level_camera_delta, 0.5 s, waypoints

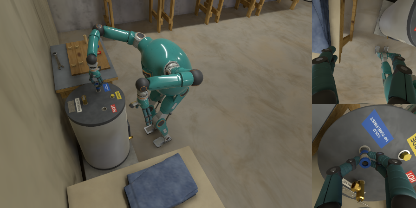R -427 1138 1269, 0 100 -1, 95 0 -31, 15, tips 0 -16 145, 12 16 146, -12 16 146. L -46 971 830, 0 100 0, -52 0 85, 126, tips 0 75 145, 12 -74 147, -12 -74 147. Base. Camera 2001, 2 73 69, 100 -3 0

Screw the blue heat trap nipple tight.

R502499501499633499485t500520491i500485495m500483494 L500500500 B500500500
